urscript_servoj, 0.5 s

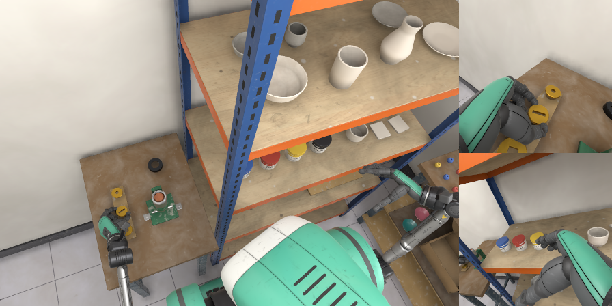R joints -3 29 85 125 -67 115 -149, 209 -406 1136, 18 81 -56, 98 -14 12, 96, tips 15 -12 123, 21 106 124, 4 106 125, -13 107 122, -28 104 102. L joints -13 30 7 114 16 -37 79, 505 330 830, 58 -48 -65, -65 -76 -2, 22, tips 15 -20 124, 15 -71 125, 7 -44 69, -10 -40 61, -21 -40 55. Torso joints 264. Camera 29 196 2058, 41 -24 -88, -36 -93 8
servoj([-0.0538, 0.5134, 1.4906, 2.1842, -1.1685, 2.0060, -2.5967]) # right
rq_move(0) # right
set_thumb([0.015, -0.012, 0.123]) # right
set_index([0.021, 0.106, 0.124]) # right
set_middle([0.004, 0.106, 0.125]) # right
set_ring([-0.013, 0.107, 0.122]) # right
set_little([-0.028, 0.104, 0.102]) # right
servoj([-0.2224, 0.5241, 0.1270, 1.9884, 0.2779, -0.6532, 1.3797]) # left
rq_move(196) # left
set_thumb([0.015, -0.020, 0.124]) # left
set_index([0.015, -0.071, 0.125]) # left
set_middle([0.007, -0.044, 0.069]) # left
set_ring([-0.010, -0.040, 0.061]) # left
set_little([-0.021, -0.040, 0.055]) # left
set_torso([0.264])

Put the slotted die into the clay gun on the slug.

servoj([-0.2870, 0.7032, 0.1718, 2.0932, 0.5017, -0.6649, 1.3277]) # left
rq_move(234) # left
set_thumb([0.015, -0.029, 0.123]) # left
set_index([0.016, -0.063, 0.124]) # left
set_middle([0.007, -0.044, 0.065]) # left
set_ring([-0.010, -0.041, 0.058]) # left
set_little([-0.021, -0.040, 0.053]) # left
